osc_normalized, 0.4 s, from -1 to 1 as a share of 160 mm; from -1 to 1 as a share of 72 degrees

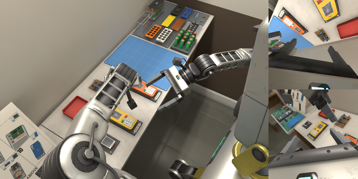R 377 -89 153, 42 75 -50, 87 -49 0, 110. L 504 -37 159, 42 -34 -84, 61 79 -1, 110. Base. Camera 160 307 759, 38 -48 -79, -76 -65 3

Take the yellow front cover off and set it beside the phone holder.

[0.000, 0.000, 0.000, 0.000, 0.000, 0.000, -1.00, -0.240, 0.256, -0.145, 0.049, 0.268, 0.364, -1.00, 0.000, 0.000, 0.000]
